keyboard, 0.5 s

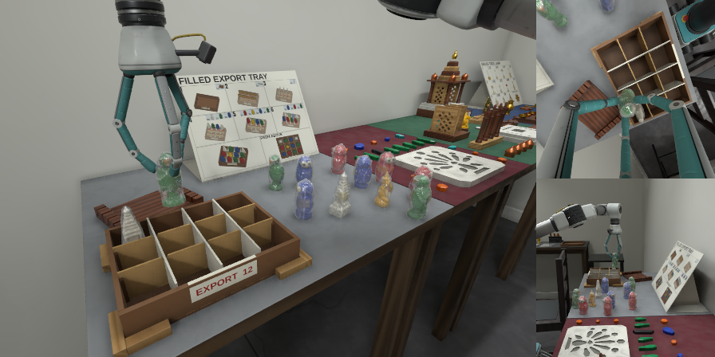R -167 169 427, 1 100 0, -39 0 -92, 32, tips 0 -20 199, 20 12 200, -20 11 199. Base. Camera 320, 0 41 91, 100 1 0

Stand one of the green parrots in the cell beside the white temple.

> a3 f14 s6 x15
